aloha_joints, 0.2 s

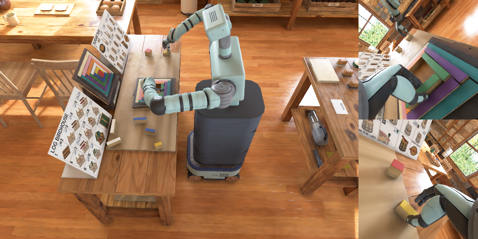R joints 3 94 -14 122 69 -88 127, 400 -488 867, 0 0 -100, 58 -82 0, 34, tips 13 16 104, 17 63 106, 4 63 105. L joints 95 38 -95 95 108 -38 -5, 464 -39 859, 2 3 -100, -8 100 3, 14, tips 12 -23 105, 15 -50 106, 3 -51 105. Torso joints 218. Base. Camera 256 1052 2048, 2 -60 -80, -100 -3 -1
[1.658, 0.664, -1.657, 1.661, 1.882, -0.666, -0.087, 0.18, 0.012, -0.023, 0.105, 0.015, -0.050, 0.106, 0.003, -0.051, 0.105, 0.058, 1.645, -0.252, 2.125, 1.212, -1.529, 2.208, 0.42, 0.013, 0.016, 0.104, 0.017, 0.063, 0.106, 0.004, 0.063, 0.105, 0.218, 0.000, 0.000, 0.000]

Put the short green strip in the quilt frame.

[1.664, 0.657, -1.665, 1.655, 1.877, -0.673, -0.078, 0.00, 0.016, -0.042, 0.099, 0.016, -0.034, 0.099, 0.003, -0.047, 0.104, 0.064, 1.642, -0.255, 2.124, 1.214, -1.535, 2.208, 0.42, 0.012, 0.016, 0.104, 0.017, 0.063, 0.106, 0.003, 0.063, 0.105, 0.218, 0.000, 0.000, 0.000]
